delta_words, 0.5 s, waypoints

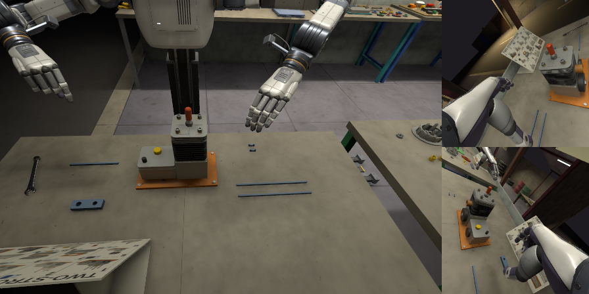R -417 339 500, 20 97 -17, 74 -26 -62, 40, tips 15 9 124, 15 85 125, 6 43 74, -10 40 66, -21 39 59. L 133 354 460, -11 98 -13, 64 17 75, 96, tips 15 19 119, 21 -112 121, 4 -112 122, -12 -113 118, -28 -111 98. Base. Camera 626, 3 72 69, 100 -5 0

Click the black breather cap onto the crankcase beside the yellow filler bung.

done
